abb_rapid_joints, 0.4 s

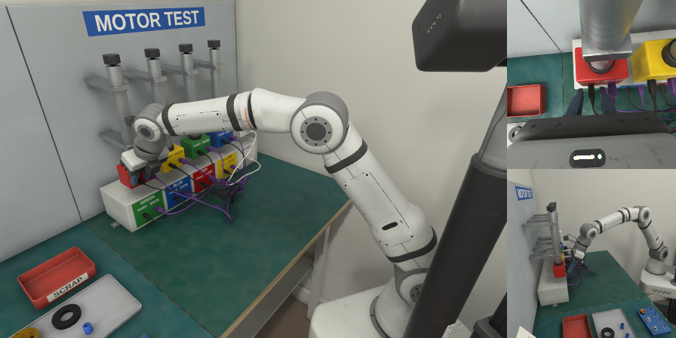R joints -54 34 69 -14 49 27, 523 566 176, 43 29 -86, 55 -84 -1, 30. Torso joints 329. Base. Camera -268 484 616, 83 -26 -49, -30 -95 0
MoveAbsJ [-53.8,33.5,69.1,-13.6,48.6,27.0], vmax, fine, tool0;
g_MoveTo 29.7;
Set_torso [328.7];
Set_base [0.0,0.0,0.0];

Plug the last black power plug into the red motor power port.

MoveAbsJ [-54.4,30.2,71.7,-13.8,49.5,27.6], vmax, fine, tool0;
Set_base [0.3,0.0,0.0];
